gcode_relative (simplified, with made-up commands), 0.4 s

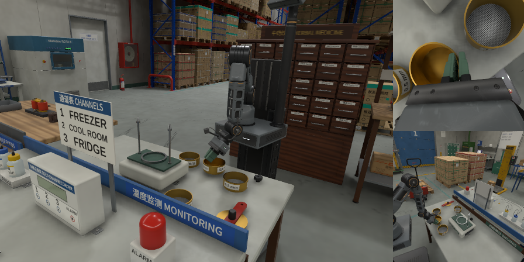R 416 76 52, 62 -24 -75, -36 -93 1, 7. Base. Camera 1231 817 546, -67 -68 -31, -72 69 3

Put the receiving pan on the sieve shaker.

G91 G1 X23.0 Y-19.4 Z57.7 A0.3 B0.3 C-1.3 S0.0
